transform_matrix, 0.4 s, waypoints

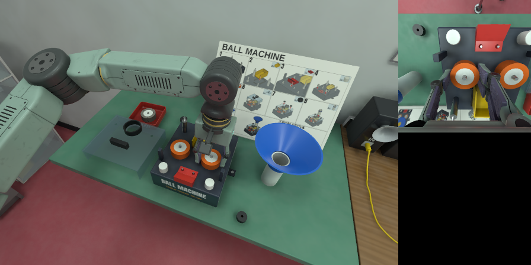R 444 -481 98, 0 0 -100, 42 91 0, 54. Base. Camera 131 -409 556, 66 -7 -75, -8 -100 3
matrix: -0.906 0.424 -0.002 0.444 0.424 0.906 -0.001 -0.481 0.002 -0.002 -1.000 0.098; gripper: 0.054
base: 0.000 0.000 0.000

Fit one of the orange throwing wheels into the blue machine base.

matrix: -0.906 0.424 -0.003 0.444 0.424 0.906 -0.001 -0.481 0.002 -0.002 -1.000 0.097; gripper: 0.070
